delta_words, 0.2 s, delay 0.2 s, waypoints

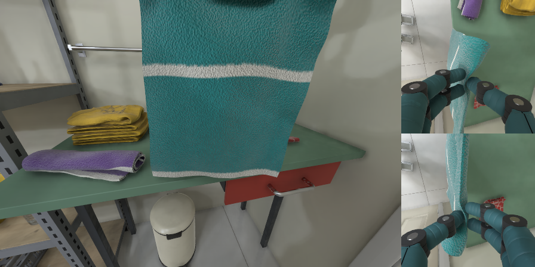R 107 -124 212, -4 96 27, -17 -28 95, 1, tips 0 -13 146, 12 5 146, -12 5 146. L -25 -125 193, -3 96 28, -14 -28 95, 1, tips 0 7 145, 12 -11 146, -12 -11 146. Base. Head 0 24. Camera 1071, 0 41 91, 100 0 0

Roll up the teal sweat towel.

R down 15 cw 1 close 1t500511495i500492497m500493497 L down 15 tipaway 1 close 1t500491496i500506498m500507497 B501500500
